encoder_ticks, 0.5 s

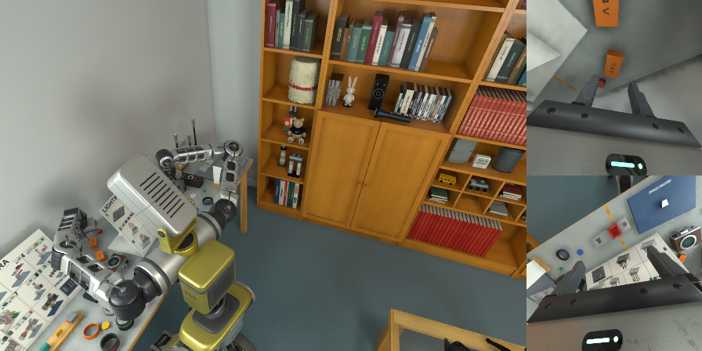R joints 124 59 -100 122 -65 98 -117, 337 -222 278, 0 0 -100, 0 100 0, 110. L joints 92 5 -117 43 -69 54 0, 646 48 76, 28 -19 -94, 57 82 0, 52. Torso joints 323. Base. Camera -536 435 1227, 41 -67 -62, -84 -55 3
3464,2719,912,3436,1313,3158,719,110,3091,2107,722,2541,1260,2658,2049,52,323,0,0,2048

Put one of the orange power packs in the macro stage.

3464,2719,912,3436,1313,3157,719,110,3062,2081,722,2496,1257,2650,2046,52,323,0,0,2048
